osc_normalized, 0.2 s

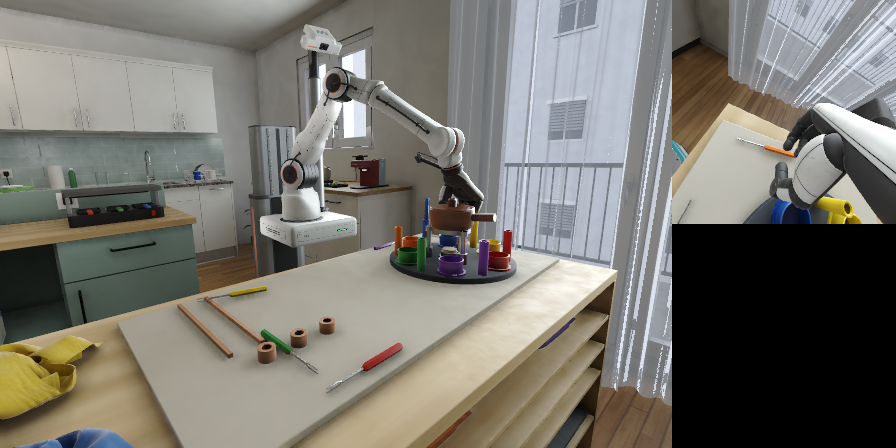R 525 310 66, -10 -19 -98, 6 98 -20, 12, tips 24 43 155, 24 91 157, 9 62 105, -14 57 93, -30 56 85. Base. Camera 1232 -634 315, -81 55 -20, 57 82 -3

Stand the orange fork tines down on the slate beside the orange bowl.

[-0.001, 0.086, -0.092, 0.172, 0.185, 0.187, 0.82, 0.000, 0.000, 0.000, 0.000, 0.000, 0.000, 0.000, 0.000, 0.000, 0.000, 0.000, 0.000, 0.000, 0.000, 0.000, 0.000, 0.000, 0.000]
